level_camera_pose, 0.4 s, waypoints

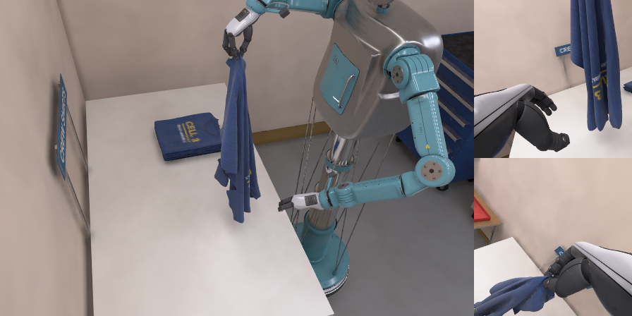R 26 619 1086, 0 100 0, -90 0 -44, 0, tips 15 38 124, 21 53 126, 3 52 124. L 234 1121 910, -35 85 40, 92 23 33, 50, tips 15 -14 124, 21 -79 125, 4 -79 125. Base. Camera 2258, 3 70 72, 100 -4 0
R506655522500600500410500456000t500500500i500500500m500500500 L558780478465585540592523533050t500500500i500500500m500500500 B500500500

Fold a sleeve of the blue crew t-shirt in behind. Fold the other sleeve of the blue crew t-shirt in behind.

R506653522500600500408500460000t504530486i498479490m501493496 L557780483458580542584518550050
